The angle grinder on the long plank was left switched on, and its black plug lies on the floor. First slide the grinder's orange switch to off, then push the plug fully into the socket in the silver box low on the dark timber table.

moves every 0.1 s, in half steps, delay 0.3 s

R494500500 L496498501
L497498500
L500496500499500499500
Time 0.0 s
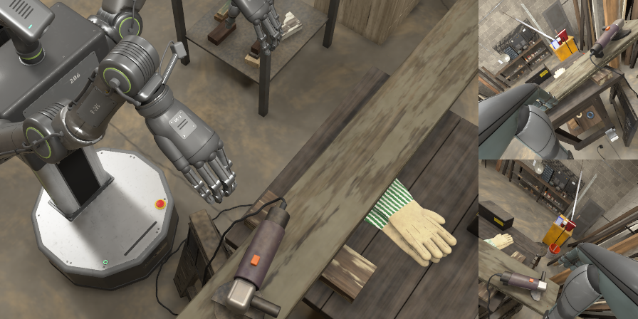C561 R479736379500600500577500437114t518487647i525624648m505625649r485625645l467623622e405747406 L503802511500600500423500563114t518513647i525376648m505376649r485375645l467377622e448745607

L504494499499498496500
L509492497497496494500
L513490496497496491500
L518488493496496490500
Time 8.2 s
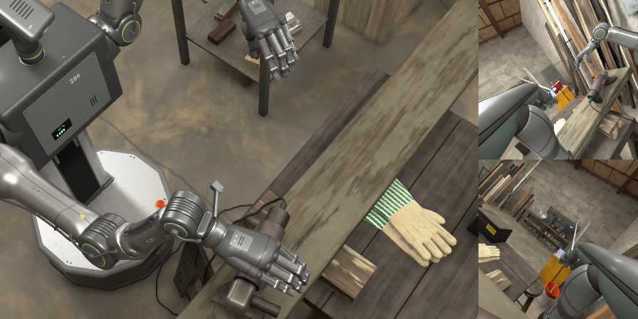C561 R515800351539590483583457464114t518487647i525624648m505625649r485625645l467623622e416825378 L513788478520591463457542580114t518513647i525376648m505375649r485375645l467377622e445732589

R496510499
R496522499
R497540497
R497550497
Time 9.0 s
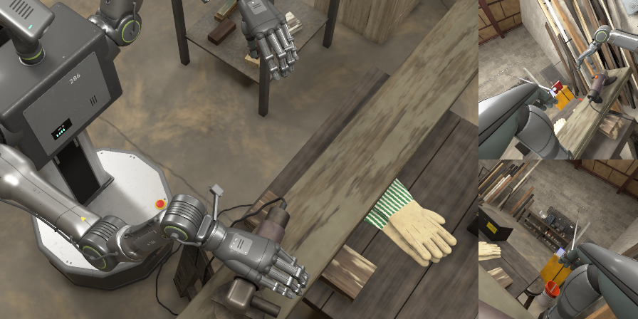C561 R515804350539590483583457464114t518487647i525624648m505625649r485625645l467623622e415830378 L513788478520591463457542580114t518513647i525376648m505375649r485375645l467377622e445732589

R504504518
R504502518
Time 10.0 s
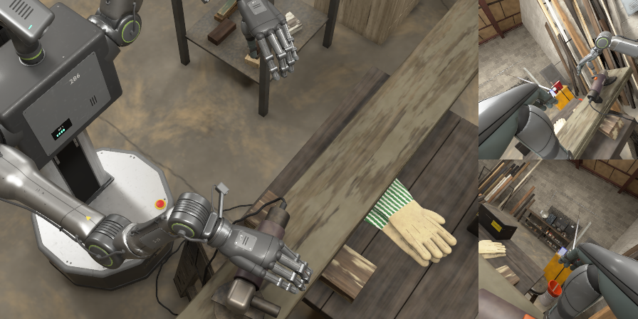C561 R517811355539590483583457464114t517487647i525624648m505625649r485625645l467623622e417836382 L513788478520591463457542580114t518513647i525376648m505375649r485375645l467377622e445732589

R493446493t503500500
R490434490t501500500
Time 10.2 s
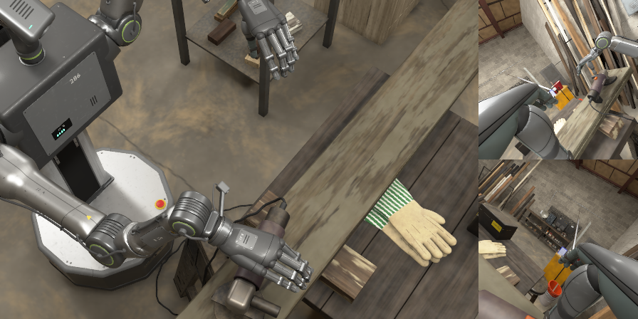C561 R517811356539590483583457464114t516487647i525624648m505625649r485625645l467623622e417836382 L513788478520591463457542580114t518513647i525376648m505375649r485375645l467377622e445732589

R490434487
R489442489t499500500
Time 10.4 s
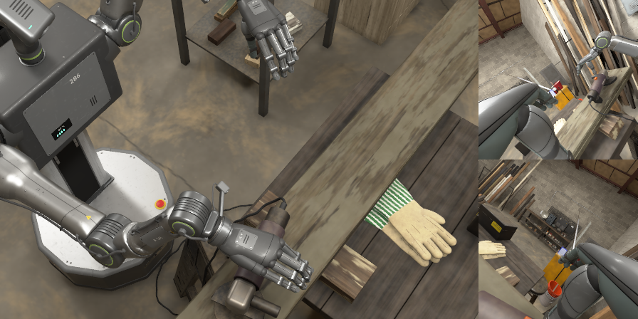C561 R517810356539590483583457464114t518487647i525624648m505625649r485625645l467623622e417834382 L513788478520591463457542580114t518513647i525376648m505375649r485375645l467377622e445732589

R493462493
R493480496
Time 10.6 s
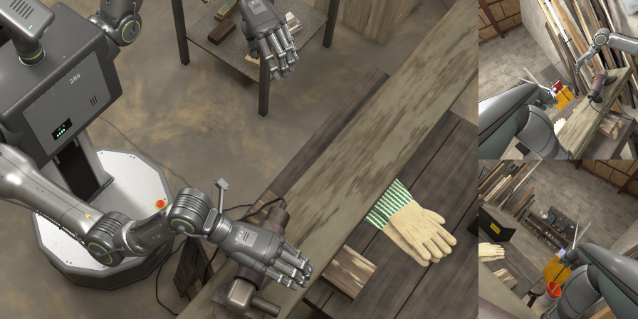C561 R517806355539590483583457464114t519487647i525624648m505625649r485625645l467623622e417830381 L513788478520591463457542580114t518513647i525376648m505375649r485375645l467377622e445732589

R496492499
hold
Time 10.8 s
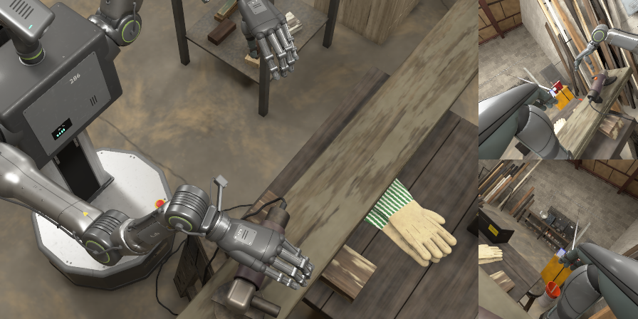C561 R517801354539590483583457464114t519487647i525624648m505625649r485625645l467623622e418825380 L513788478520591463457542580114t518513647i525376648m505375649r485375645l467377622e445732589

hold
L509478497490494493500t500497501i500503501m500503500r500504500l500502501
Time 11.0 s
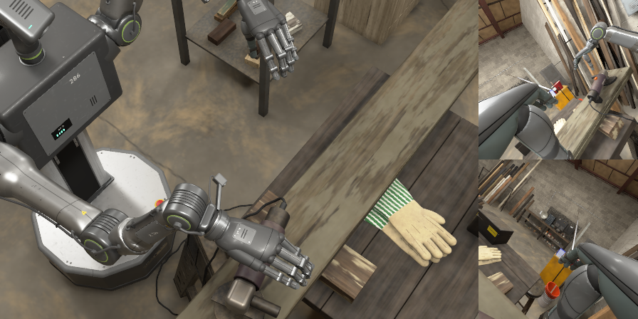C561 R516798354539591483583457464114t518487647i525624648m505625649r485625645l467623622e417823379 L513788478520591463457542580114t518513647i525376648m505375649r485375645l467377622e445732589

L526458492482490484500t500493501i500507501m500507500r500507500l500505503
L538440488472486477500t500490501i500510501m500510500r500510500l500507504
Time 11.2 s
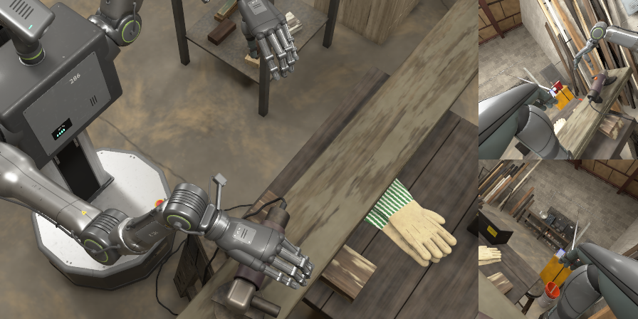C561 R516798354539590483583457464114t518487647i525624648m505625649r485625645l467623622e417823379 L513788478520591463457542580114t518513647i525376648m505375649r485375645l467377622e445732588

L545438492469486471500t500489500i500510500m500511500r500510500l500507503
L548444500469484471500t500490500i500510499m500511500r500511500l501507503
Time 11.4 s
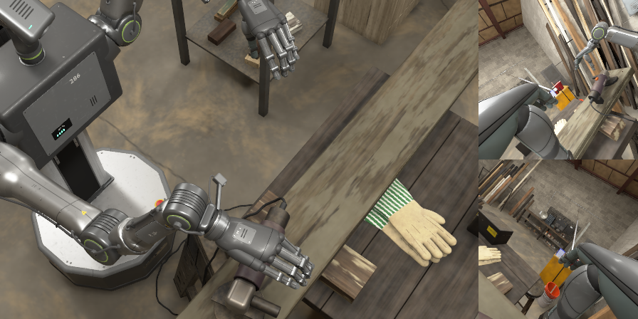C561 R516798354539590483583457464114t518487647i525624648m505625649r485625645l467623622e417823379 L514787478522589461457545578114t518511647i525377649m505377649r485377645l467378623e445732589

L554456512471482473500t500490500i500510500m500511500r500511500l500507503
L556478529470478481500t500490500i500510500m500511500r500511500l500506502
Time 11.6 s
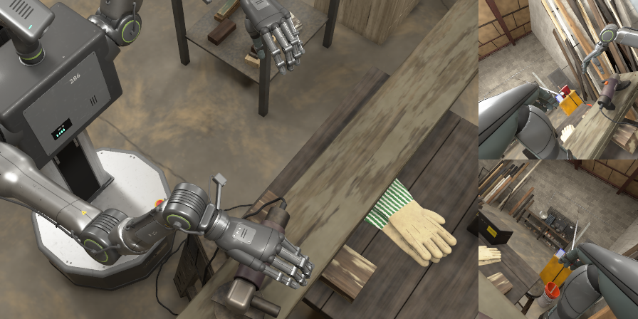C561 R516797354539590483583457464114t518487647i525624648m505625649r485625645l467623622e417823379 L518782476529585455457553573102t518504648i525385650m505384649r485383645l467383626e445732588

L560502544472474491500i500503500m500502500r500505500
L559528557473470504500t500501500i500499500m500501500r500501500
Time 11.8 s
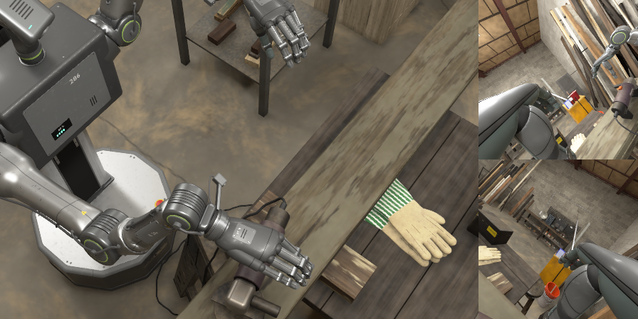C561 R516798354539590483583457464114t518487647i525624648m505625649r485625645l467623622e417823379 L523777475538578450459563566089t518498648i525392649m505391649r485390645l468390628e446733589

L557548564477468514500t499500500i500501500m500502500r500502500l500502500
L549570564480468522500t500498500i500502500m500501500l500502500
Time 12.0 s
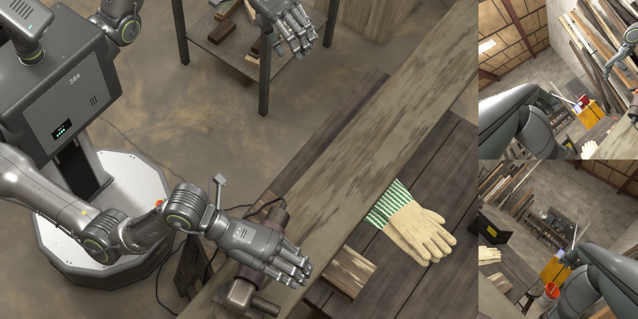C561 R516798354539590483583457464114t518487647i525624648m505625649r485625645l467623622e417823380 L528775477545571446459570558076t518492648i525398649m505397649r485397645l467394630e448735591

L542584563484468527500t501476498i500512499m500506499l500502500
L531600560488470531500t500499500i500501500m500502500
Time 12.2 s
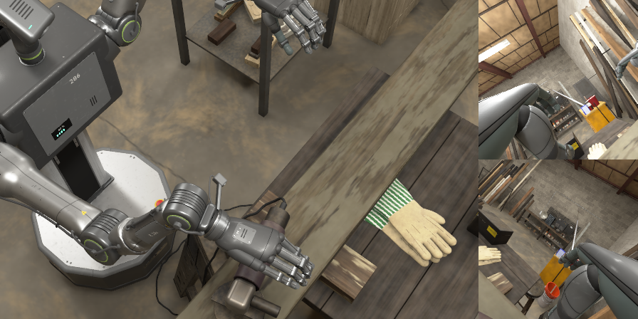C561 R516798354539590483583457464114t518487647i525624648m505625649r485625645l467623622e417823379 L534777481548568444454574549077t518491648i525396649m505396649r485397645l467395630e453740596

L522608557491472534500t500503500i501500500
L512618552495474535500i500496500
